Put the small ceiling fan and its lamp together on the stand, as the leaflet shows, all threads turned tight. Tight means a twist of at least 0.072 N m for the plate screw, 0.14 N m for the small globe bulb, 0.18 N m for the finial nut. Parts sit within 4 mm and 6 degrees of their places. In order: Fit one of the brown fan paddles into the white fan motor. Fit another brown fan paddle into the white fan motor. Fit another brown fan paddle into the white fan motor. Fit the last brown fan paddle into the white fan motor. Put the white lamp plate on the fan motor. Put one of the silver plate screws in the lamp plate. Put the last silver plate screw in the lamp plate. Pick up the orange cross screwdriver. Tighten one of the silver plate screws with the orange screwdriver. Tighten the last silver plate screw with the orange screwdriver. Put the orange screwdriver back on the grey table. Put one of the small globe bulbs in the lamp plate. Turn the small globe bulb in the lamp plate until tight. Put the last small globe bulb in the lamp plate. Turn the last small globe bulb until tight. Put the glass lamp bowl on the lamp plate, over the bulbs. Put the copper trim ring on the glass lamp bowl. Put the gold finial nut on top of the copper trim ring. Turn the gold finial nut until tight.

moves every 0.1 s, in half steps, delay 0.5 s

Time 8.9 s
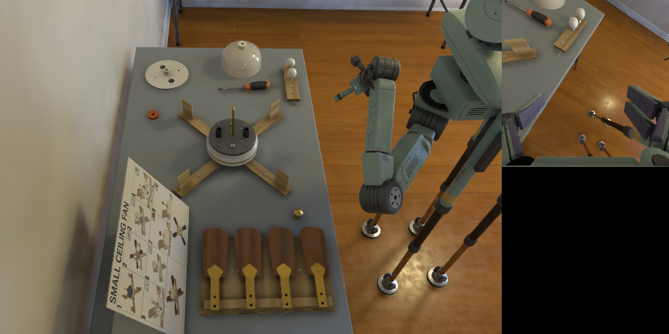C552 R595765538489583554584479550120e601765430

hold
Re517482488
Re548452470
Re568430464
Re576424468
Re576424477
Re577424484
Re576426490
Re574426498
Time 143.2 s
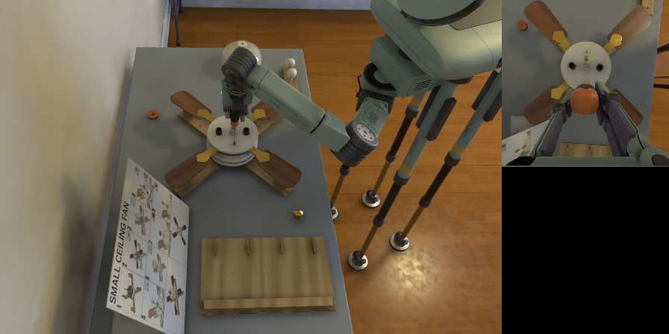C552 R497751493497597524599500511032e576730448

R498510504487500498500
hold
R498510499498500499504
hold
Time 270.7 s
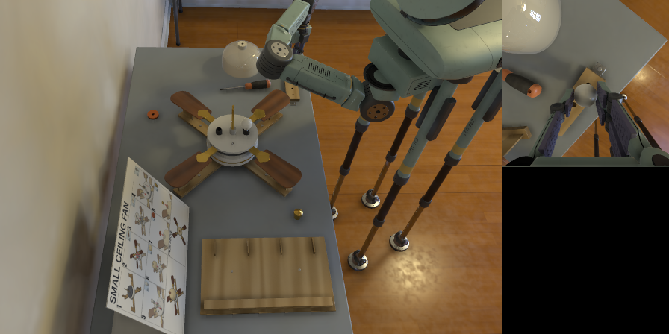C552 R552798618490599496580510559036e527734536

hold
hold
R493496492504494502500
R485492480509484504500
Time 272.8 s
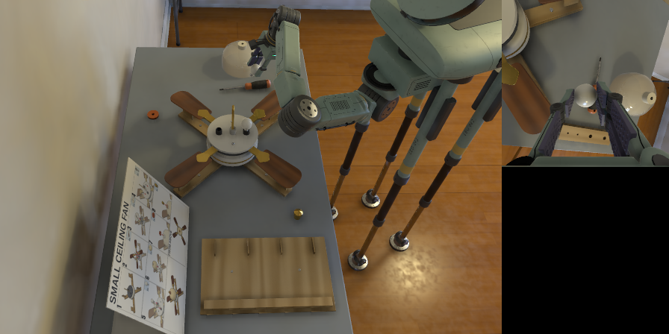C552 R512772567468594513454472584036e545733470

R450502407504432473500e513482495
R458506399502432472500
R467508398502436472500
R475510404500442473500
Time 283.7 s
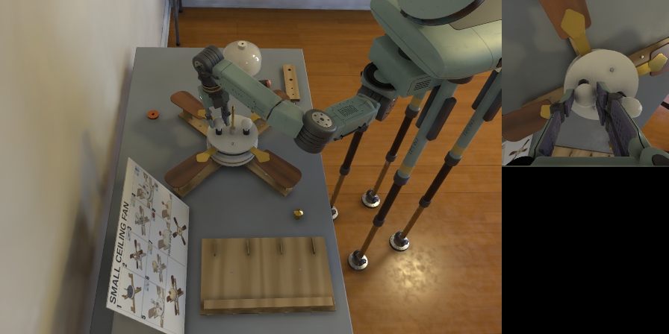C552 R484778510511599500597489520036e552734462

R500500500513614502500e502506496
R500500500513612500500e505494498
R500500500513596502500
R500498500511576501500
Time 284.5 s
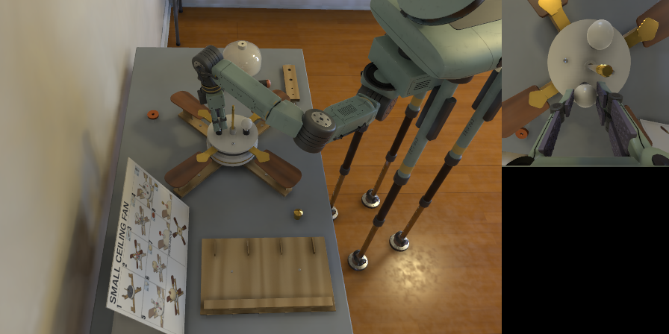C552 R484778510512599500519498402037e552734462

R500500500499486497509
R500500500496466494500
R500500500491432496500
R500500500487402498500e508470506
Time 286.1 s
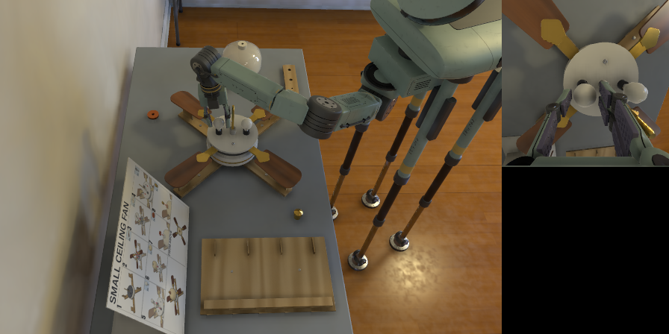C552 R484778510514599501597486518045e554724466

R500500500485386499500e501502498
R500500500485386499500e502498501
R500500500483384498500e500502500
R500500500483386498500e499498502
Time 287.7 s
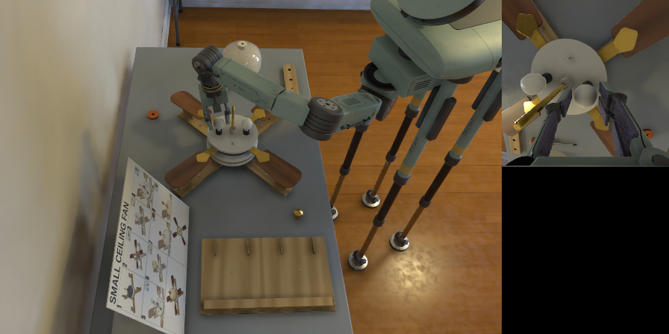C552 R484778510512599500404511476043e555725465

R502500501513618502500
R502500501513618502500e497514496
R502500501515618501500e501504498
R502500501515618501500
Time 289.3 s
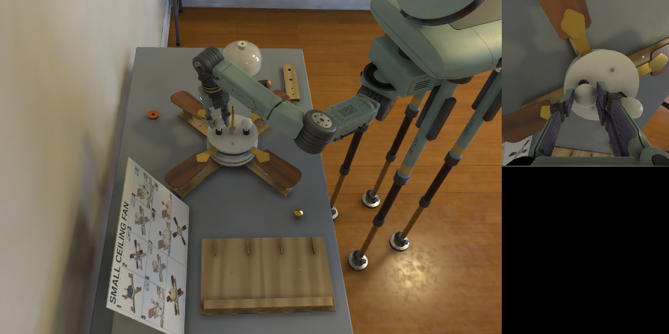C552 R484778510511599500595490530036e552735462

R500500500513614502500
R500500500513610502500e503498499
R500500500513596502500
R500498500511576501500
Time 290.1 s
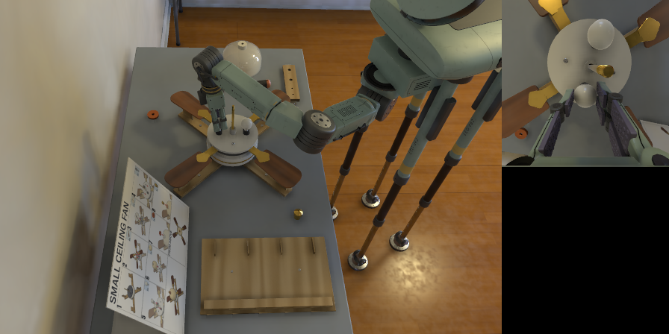C552 R484779510511599500513499401037e552735462

R500500500499486497509
R500500500496466494500
R500500500493432497500
R500500500487404498500e509470504
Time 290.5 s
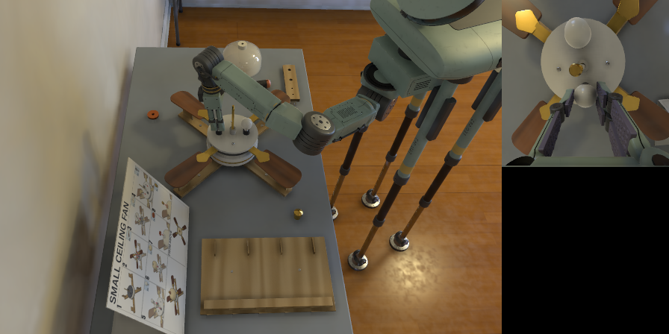C552 R484779510511599500492501400036e551736462

R500498500485386499500
R500498500485386499500
R500500500485384499500
R500500500485384499500
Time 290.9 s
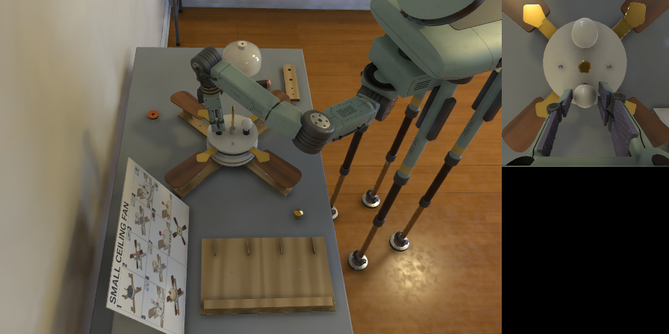C552 R484779510514599500509499400046e551736463

R500500500485386499500
R500500500485384499500e505486504
R500500500485384499500e500500500
R500500500485384499500e498504499
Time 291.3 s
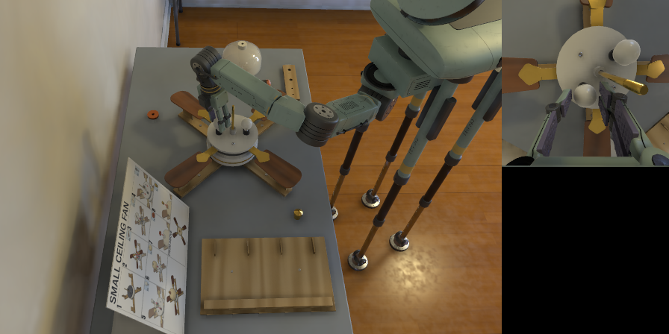C552 R484779510514599501579489439045e553730464

R500500500483386498500e500500500
R500500500483384498500e500500500
R500500500485386499500e500500500
R500500500484384501500e501500498
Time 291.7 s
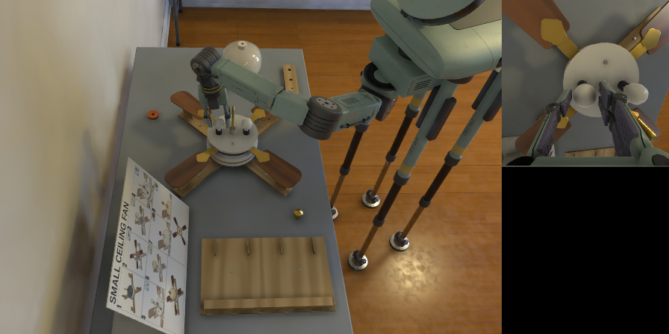C552 R484779510514599501597486520045e554724465

R500498500483384498500e500500500
R500498500485384499500e500500500
R500500500485386499500e500500500
R500500500485386499500e500500500
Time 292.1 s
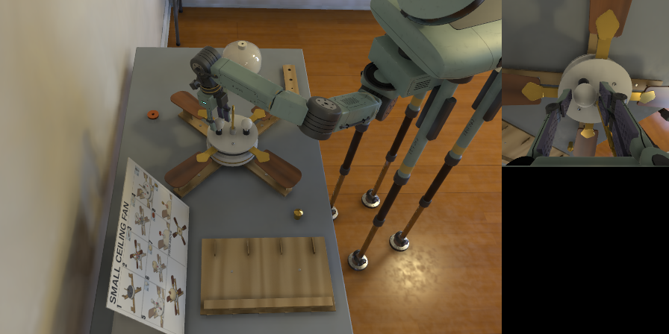C552 R484779510514599501549492587045e554725465

R500500500483384498500e500500500
R500502500485386499500e500500500
R500500500485384499500e500500500
R500500500485388499500e500500500
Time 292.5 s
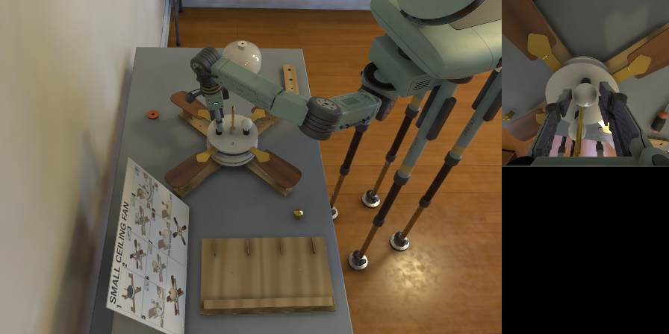C552 R484778510514599501468504595045e554725465

R500500500488406503500e504496497
R500500500491428505488e504508491
R500498500496472503500
R502502501502516501500
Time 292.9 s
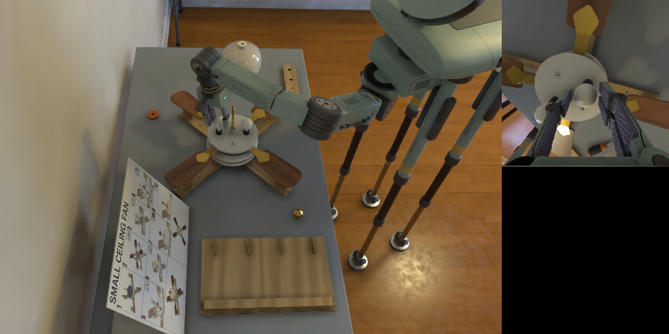C552 R484779510513599501408512538045e554725465

R500502500506564501500
R500502500512598499500e488534492
R500502500513614500500
R502502501513614500500
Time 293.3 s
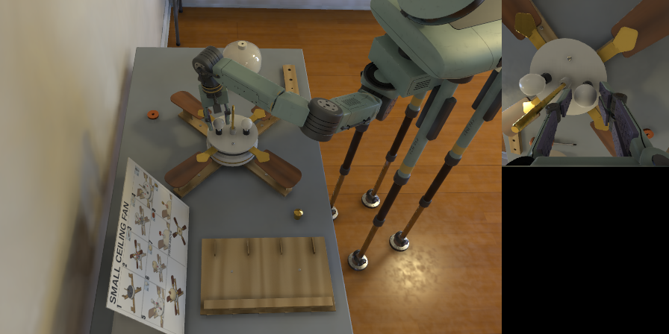C552 R484778510511599501403511477044e555725464

R502502501513618502500
R502502501515618501500e497514496
R502500501515614501500
R502500501515618501500e497514496
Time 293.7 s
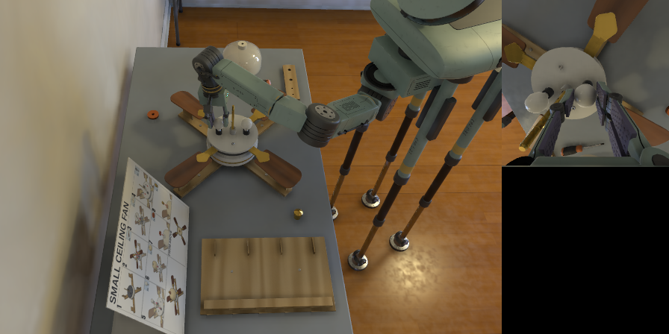C552 R484778510512599501404511527036e554729463

R502500501515614501500e503494499
R502500501515618501500
R502500501515616501500e501502498
R501500498513614500500e503498499
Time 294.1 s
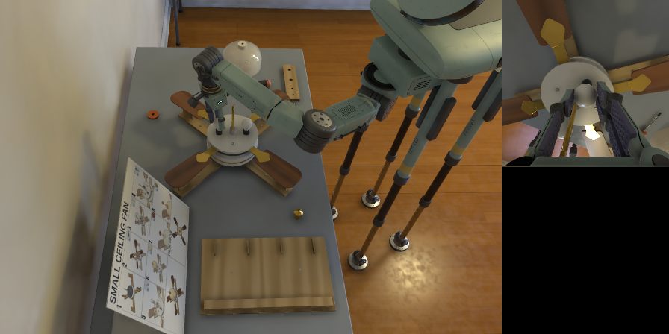C552 R484779510512599500458505591036e552734462

R501500498514616498500
R500500500514616498500e500500500
R500500500514616498500e503498499
R502500501513616500500e501502498
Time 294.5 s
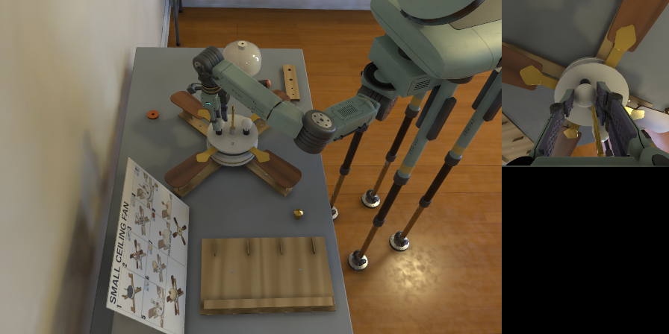C552 R484779510511599500540496591036e552735462

R502500501514616498500e499498502
R500500500514618498500
R500500500513616500500e500500500
R502500501513614500500e503496499
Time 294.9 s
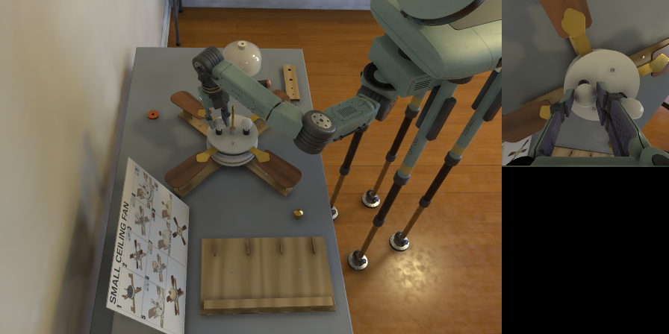C552 R484779510511599500595490530036e552735462

R502500501513618502500
R501500498513618500500e503496499
R501500498512600499500
R503498499509576500500
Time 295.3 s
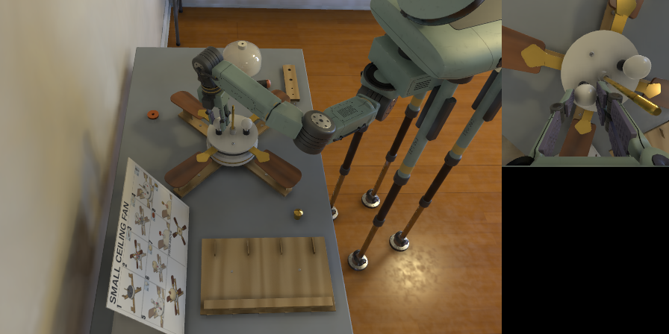C552 R484779510512599500585490448036e552736462

R500500500504544500500
R500500500502518501500
hold
hold
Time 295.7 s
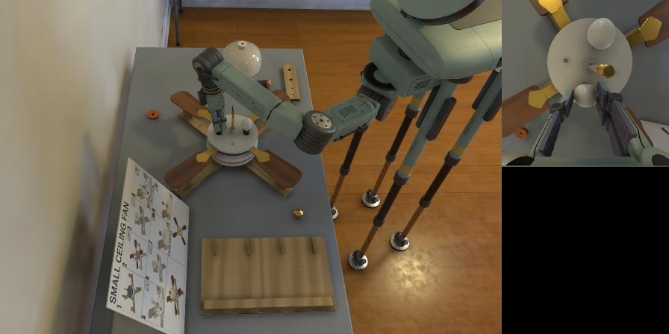C552 R484779510511599501520498402037e552735462

R500500500500502500510
hold
hold
hold
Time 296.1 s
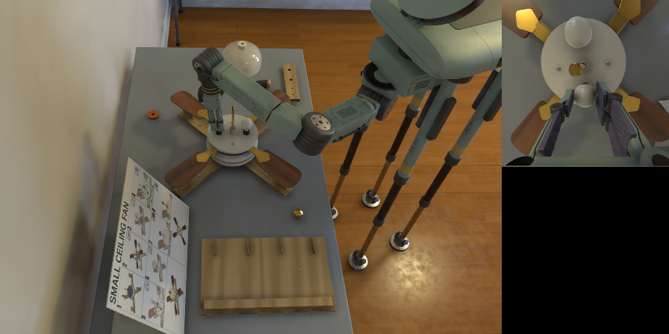C552 R484779510511599501493501400036e551736462

R500498500
R500494500
R498486499
R498470499
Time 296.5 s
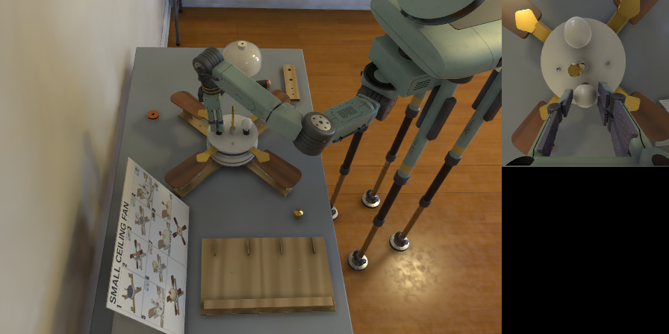C552 R484779510511599501493501400046e551736462

R495454502
R492442512501494503500
R491438527501486507514
R494446550503474512500
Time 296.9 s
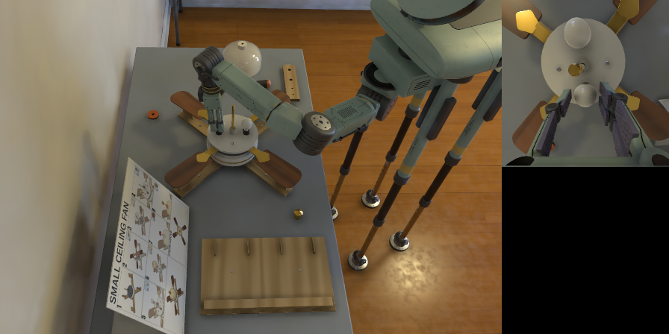C552 R484778510511599501492501400046e551736462

R495462575505460518500e503466517
R498480601509448522500e507470512
R502490619515438525500e504480511
R511498623523434522500e491506505
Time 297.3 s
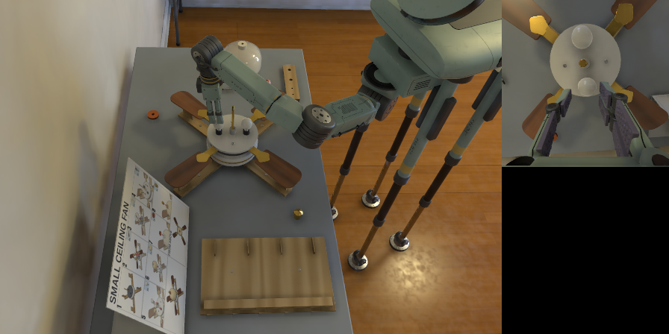C552 R483768511510600502495502400046e551732464

R518502624527432518500e480526506
R522506624531432513500e475530510
R524508620533436509500e478514518
R528510622537436502500e469518527
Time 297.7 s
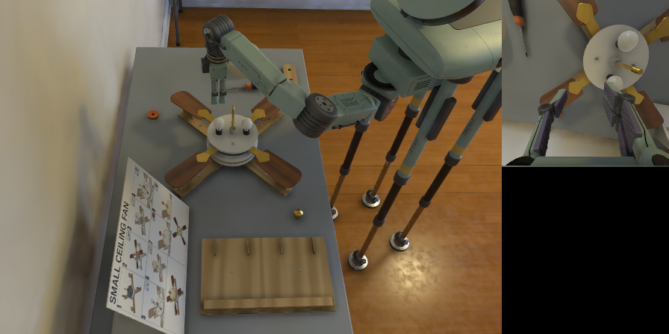C552 R482761529495600507526508404060e551725468

R529514623538436496500e459524538
R529520625537436489500
R529524628536436484500
R531528628535434479500
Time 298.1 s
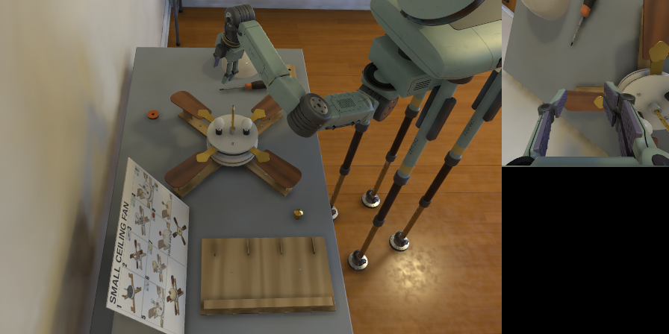C552 R486761555477596518566529431060e548728470

R532532627531436473500e459500585
R529534623526438470500e451524596
R530536621523438471500e454528604
R527536609518442473500
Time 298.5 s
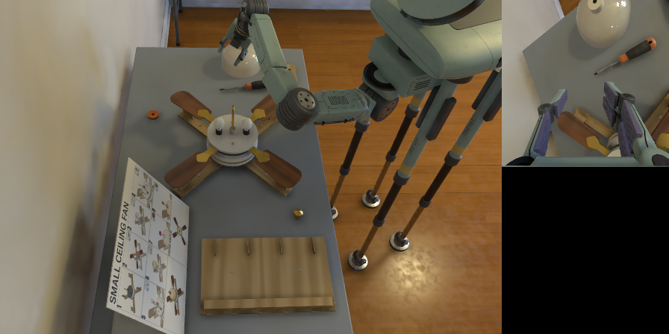C552 R492765581470591529590537477060e540730479

R524532592514450476500
R517522566509466482500
R509514542505478489500
R502508519
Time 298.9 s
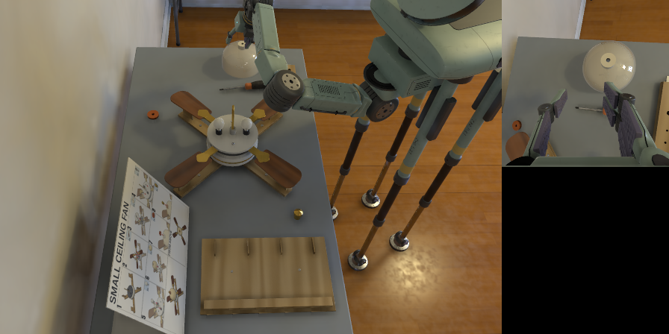C552 R499771608473590534594519527060e532731497

hold
hold
hold
R500504500
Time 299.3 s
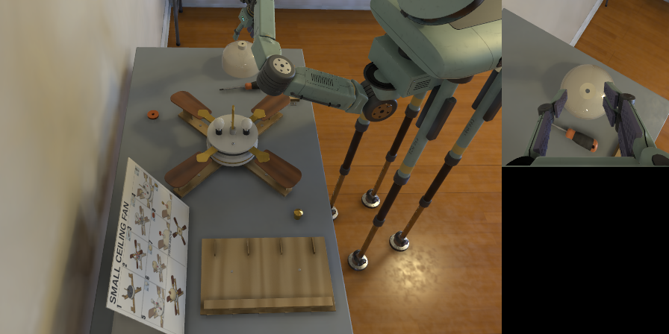C552 R504777626476591533582501557060e527733515

R500510500
R498518499500498500500
R496524498
R496530498
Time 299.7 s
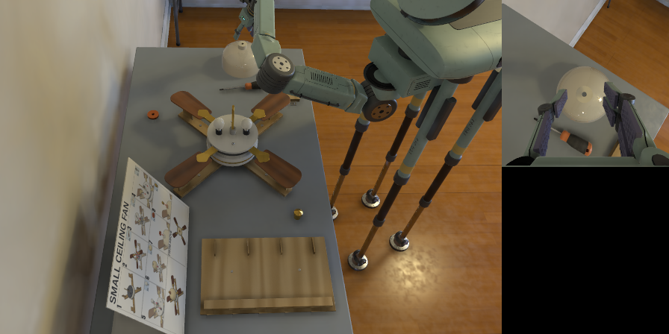C552 R504778627476591533581500559060e526733517

R498532499
R500530500
R500524500
R498516499
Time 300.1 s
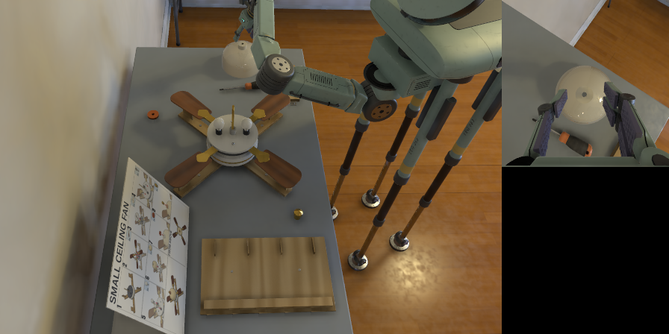C552 R503781627476591533580500560060e526734517

R500510500
R500506500
hold
R500500500
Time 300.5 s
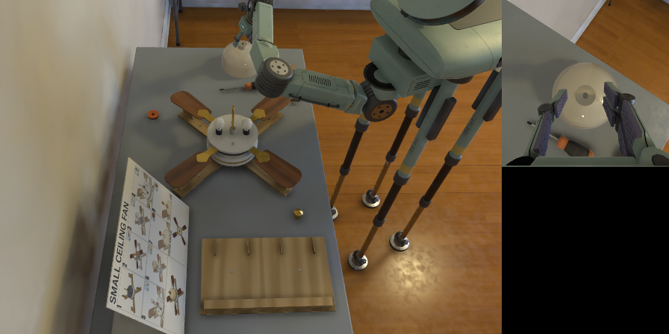C552 R503787627476591533580500559060e525736517

R500498500500500500467
hold
R500500500
hold
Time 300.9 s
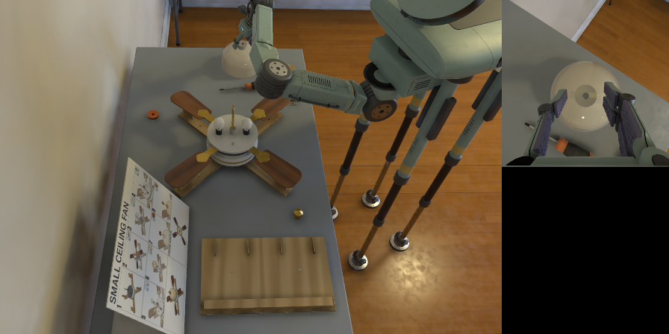C552 R503789627476591533580500560060e525737517

hold
hold
hold
hold
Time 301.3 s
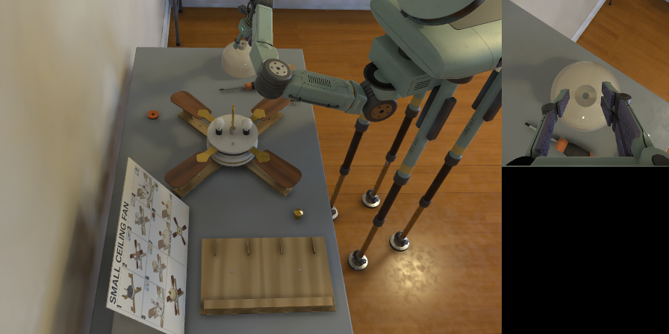C552 R503789627476591533580500560045e525737517

hold
R500496500
R500488500
R500474500
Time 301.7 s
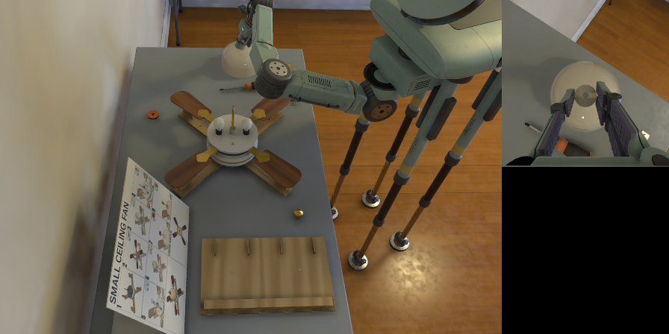C552 R503789627476591533580500560035e525737517

R502462501
R500452500
R500450500
R500462500
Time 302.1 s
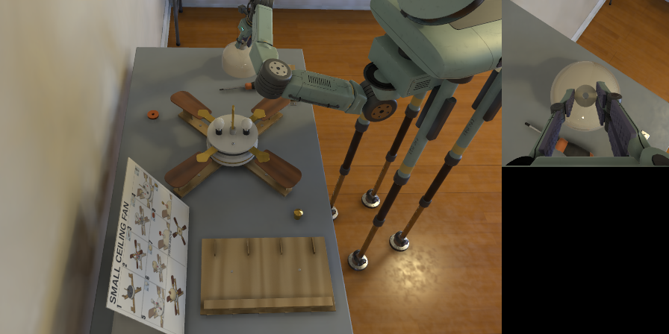C552 R503789627476591532580500560035e525737517

R500474500
R500488500
hold
hold
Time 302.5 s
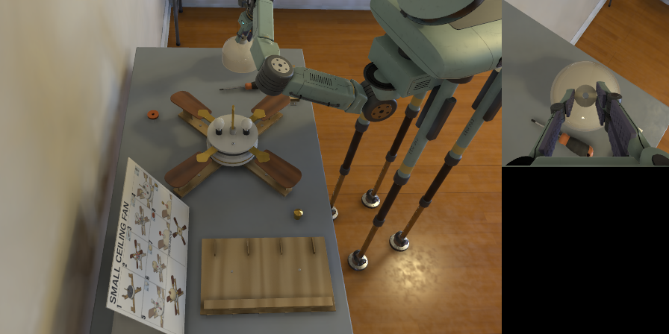C552 R503781627476591532580500559035e526734517

R500490487502496501500
R500480473502494501500
R498462453500488500500e508488464
R497448432500482500500e507500454
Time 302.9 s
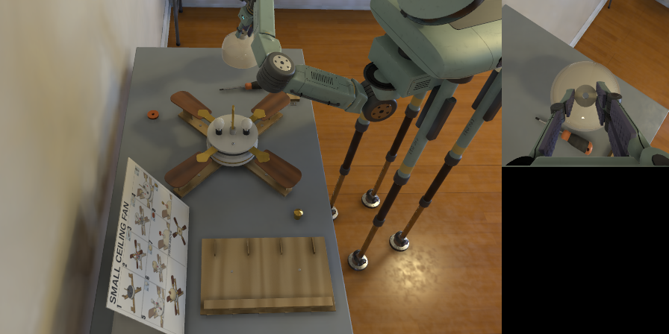C552 R503776627476591532580500560035e527732518

R496434411500478500500e514494438
R496426398500474500500e522484431
R496422394498472499500e521492434
R496422389498472499500e524492436
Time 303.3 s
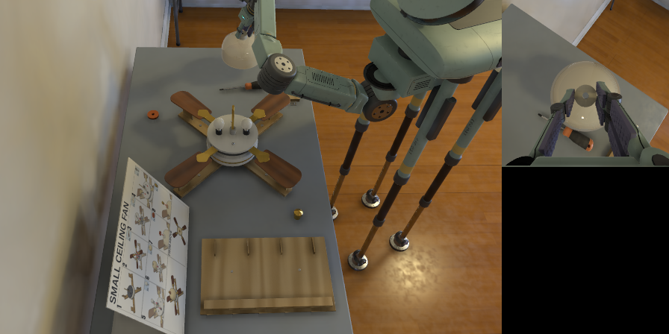C552 R503774623475591532578500562035e527731515

R494428388500472500500
R493428386500470500500
R496430385500468500500
R495432382498468499500
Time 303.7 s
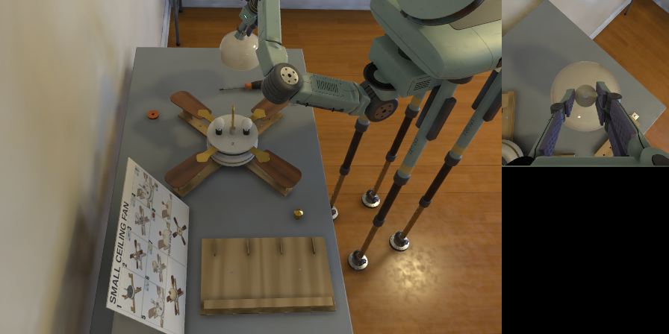C552 R502758601469591527565500576035e531729499

R495438382497470501500e548480441
R495438378499468502500
R496444380500468500500e561476443
R495448378500468500500e564474446
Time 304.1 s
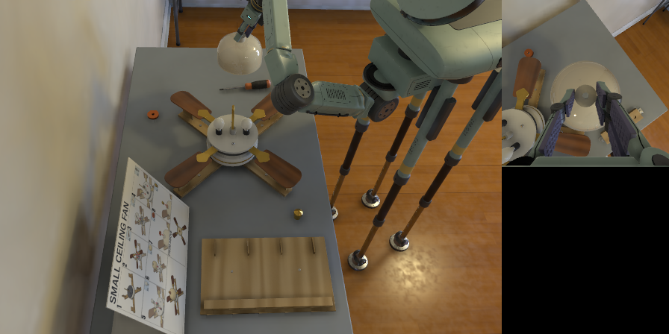C552 R501745581465591521550499587035e537726488

R495458373500466500500
R495474373500466500500
R493492377498468499500
R494508384498470499500
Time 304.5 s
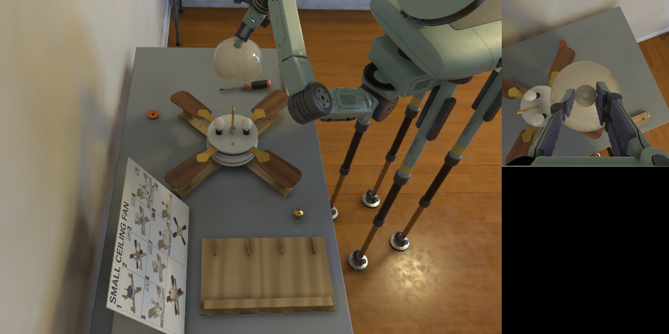C552 R499732556460591512529500596035e548721475

R497528410500476500500
R498542435500484500500e525536463
R499554462500490500500
R499558484
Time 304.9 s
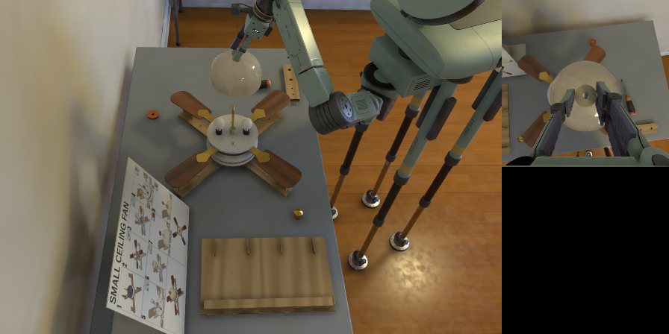C552 R498725529459591502505500600035e560718464

R502560496
R502558501e515518483
R502552501500500500500e524500487
R500544500e520500490
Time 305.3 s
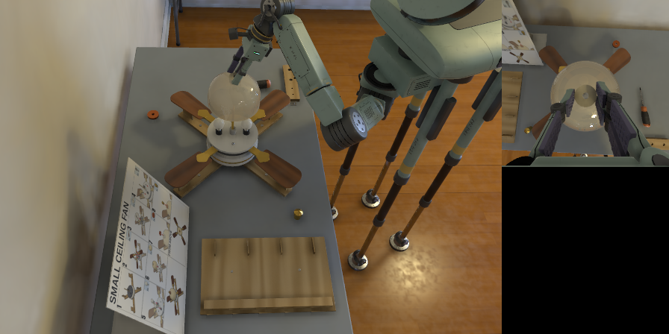C552 R497732511459591496490500599035e569723454

R502530501
R500518500
R500506500
hold
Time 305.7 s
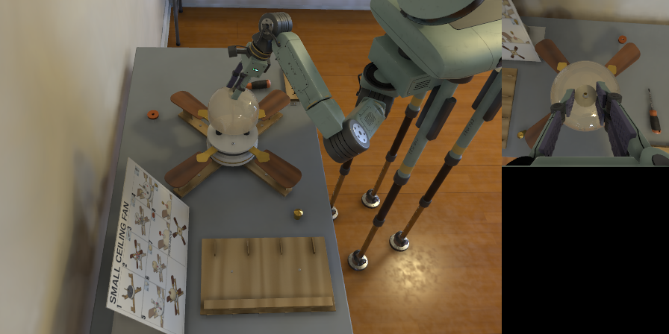C552 R497745511459591495489500599035e571729450

R502498501
hold
hold
R500498500
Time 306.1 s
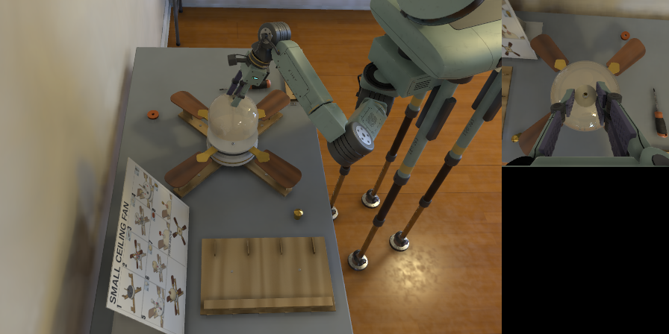C552 R497751510459591495489500599035e574730448

R500502500
R500506500
R500508500
R500508500
R500508500
R503510499
R503510499
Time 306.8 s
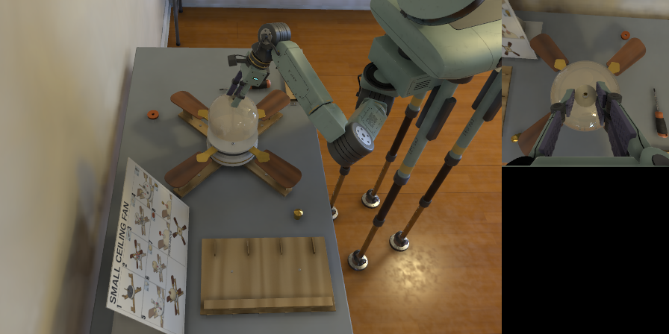C552 R497752511459591495489500599035e574731448

R500508500
R500508500
R500508500
R500508500
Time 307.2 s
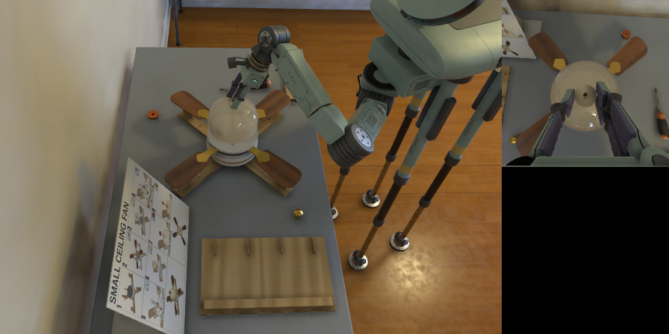C552 R497754510459591495489500599035e574732448

R500510500
R500510500498500499500
R500508500
R502508501
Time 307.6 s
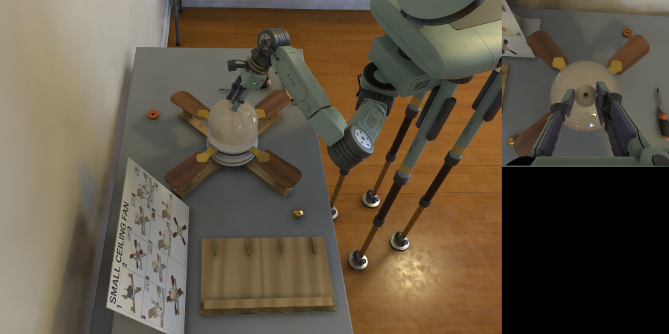C552 R497756510459591495489500599035e574733447

R502508501
R500508500
R500508500
R500510500
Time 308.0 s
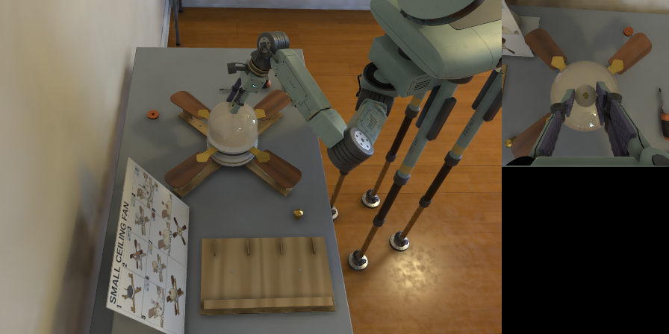C552 R497759510459591495489500599035e574734447

R503510499
R503508499
R500506500
R500504500
